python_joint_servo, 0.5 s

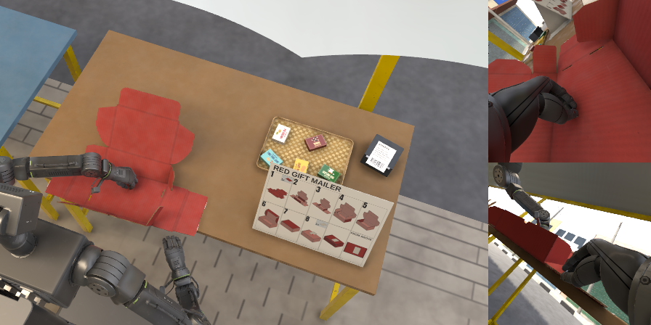R joints -17 56 -47 89 31 63 1, 312 -224 809, 69 58 -43, 33 28 90, 2, tips 12 32 104, 17 46 106, 3 46 106, -11 47 102, -23 49 92. L joints 45 29 -76 95 52 -48 -2, 457 -5 815, 0 0 -100, -43 90 0, 2, tips 13 -33 104, 18 -47 105, 3 -47 105, -10 -47 102, -23 -49 91. Torso joints 771. Base. Camera -138 -606 2533, 44 12 -89, 34 -94 4
right.servo_j([-0.297, 0.972, -0.813, 1.549, 0.549, 1.101, 0.010])
right.gripper.move(0.002)
right.move_thumb(0.012, 0.032, 0.104)
right.move_index(0.017, 0.046, 0.106)
right.move_middle(0.003, 0.046, 0.106)
right.move_ring(-0.011, 0.047, 0.102)
right.move_little(-0.023, 0.049, 0.092)
left.servo_j([0.791, 0.506, -1.319, 1.659, 0.908, -0.830, -0.034])
left.gripper.move(0.002)
left.move_thumb(0.013, -0.033, 0.104)
left.move_index(0.018, -0.047, 0.105)
left.move_middle(0.003, -0.047, 0.105)
left.move_ring(-0.010, -0.047, 0.102)
left.move_little(-0.023, -0.049, 0.091)
torso.move(0.771)
base.move(0.000, 0.000, 0.000)

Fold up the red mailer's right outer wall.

right.servo_j([-0.306, 0.777, -0.780, 1.390, 0.590, 1.206, -0.070])
right.move_index(0.017, 0.047, 0.105)
right.move_middle(0.003, 0.047, 0.106)
left.servo_j([0.781, 0.502, -1.323, 1.642, 0.905, -0.813, -0.041])
left.gripper.move(0.004)
left.move_thumb(0.013, -0.030, 0.105)
left.move_index(0.017, -0.047, 0.105)
left.move_ring(-0.010, -0.048, 0.102)
